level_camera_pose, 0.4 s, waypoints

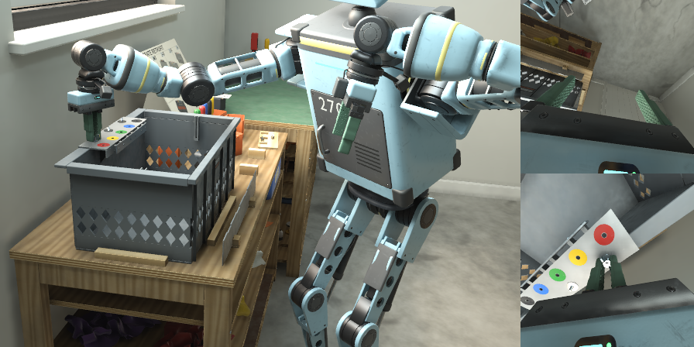R -413 450 1393, 0 100 0, -58 0 -82, 12. L 180 320 1058, -21 98 0, -3 0 -100, 110. Base. Camera 703, 2 36 93, 100 -5 0
R397613598500600500442500418012 L545580515479598500497500400110 B500500500

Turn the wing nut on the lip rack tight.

R397612598500600500400500502006 L545580514
